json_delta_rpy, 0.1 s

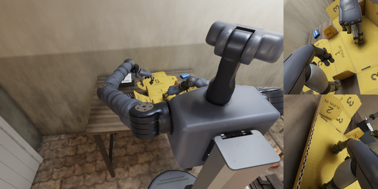R 529 -42 15, 22 -3 -98, 23 97 2, 92, tips 9 -7 124, 19 101 124, 6 99 125, -10 41 64, -22 40 58. L 628 123 108, 3 -5 -100, -18 98 -5, 45, tips 15 -17 124, 23 -77 125, 6 -76 125, -10 -40 66, -22 -39 59. Base. Camera -278 274 873, 72 -9 -69, -16 -99 -4

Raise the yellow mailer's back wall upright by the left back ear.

{"right": {"grip": 0.80}, "left": {"position": {"x": 1.8, "y": 0.5, "z": -5.2}, "rotation": {"roll": 0.7, "pitch": 0.4, "yaw": -0.2}, "grip": 0.46, "thumb": {"thumb_x": -1.0, "thumb_y": 0.8, "thumb_z": 0.1}, "index": {"index_x": 1.0, "index_y": -1.0, "index_z": 0.1}}}
